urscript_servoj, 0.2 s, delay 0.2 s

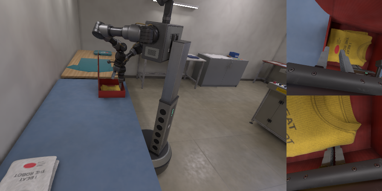R joints 62 -10 -119 55 -54 -10 113, 458 17 19, 2 2 -100, 72 -69 0, 7. L joints 89 11 -128 122 -74 -27 68, 406 198 201, 21 22 -95, 72 -70 0, 28. Torso joints 938. Base. Camera -465 1172 714, 42 -78 -46, -84 -52 12
servoj([1.0897, -0.1717, -2.0838, 0.9619, -0.9416, -0.1734, 1.9698]) # right
rq_move(238) # right
servoj([1.5565, 0.1920, -2.2275, 2.1305, -1.2964, -0.4740, 1.1924]) # left
rq_move(190) # left
set_torso([0.938])
set_base([0.000, 0.000, 0.0000])

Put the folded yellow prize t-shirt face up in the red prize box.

servoj([1.0871, -0.1928, -2.0857, 0.9137, -0.9417, -0.1515, 1.9513]) # right
rq_move(235) # right
servoj([1.5565, 0.1923, -2.2273, 2.1299, -1.2960, -0.4737, 1.1912]) # left
set_base([0.000, 0.000, 0.0001])
